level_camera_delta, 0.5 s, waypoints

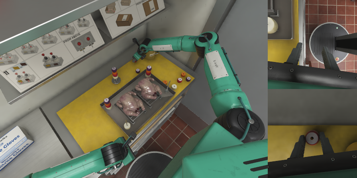R 9 818 771, -34 90 26, 60 0 80, 35. L -12 764 111, 36 90 24, 56 0 -83, 49. Base. Camera 856, 0 86 52, 100 0 0

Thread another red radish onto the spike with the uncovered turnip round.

R493436417499459499495 L500500500
